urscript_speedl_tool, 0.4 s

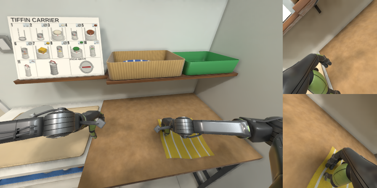R 144 518 343, 1 100 0, -13 0 99, 14, tips 16 32 124, 22 60 126, 6 61 125, -10 40 66, -22 39 59. L -216 406 295, -1 100 9, 0 9 -100, 76, tips 15 -1 124, 24 -92 125, 7 -92 125, -10 -40 66, -22 -39 59. Base. Head -9 34. Camera 1313, 0 57 82, 100 0 0

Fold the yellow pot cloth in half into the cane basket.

speedl(in_tool([0.098, 0.015, 0.000, 0.00, 0.00, 0.00]), a=5) # right
rq_move(215) # right
set_thumb([-0.002, 0.001, -0.001]) # right
set_index([0.002, 0.003, -0.002]) # right
set_middle([0.000, 0.000, 0.000]) # right
set_ring([0.000, 0.000, 0.000]) # right
set_little([0.000, 0.000, 0.000]) # right
speedl(in_tool([0.000, 0.000, 0.000, 0.00, 0.00, 0.00]), a=5) # left
rq_move(53) # left
set_thumb([0.000, 0.000, 0.000]) # left
set_index([0.000, 0.000, 0.000]) # left
set_middle([0.000, 0.000, 0.000]) # left
set_ring([0.000, 0.000, 0.000]) # left
set_little([0.000, 0.000, 0.000]) # left
set_base([0.000, 0.000, 0.000])
set_head([0.00, 0.00])
